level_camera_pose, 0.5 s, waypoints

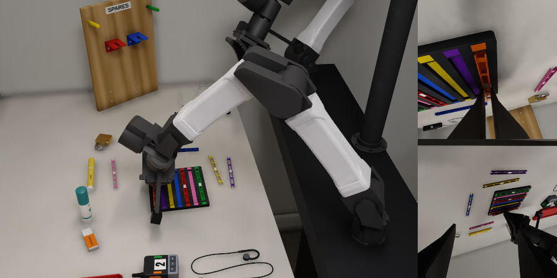R 109 606 1098, -46 76 -46, 23 -40 -89, 75. L -134 771 860, -20 73 65, -98 -14 -14, 8. Camera 1578, 0 59 80, 100 0 0
R527652525454576454523460411075 L466693465480573565402486486008

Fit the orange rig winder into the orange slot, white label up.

R527651525 L466694465488577563401496486003
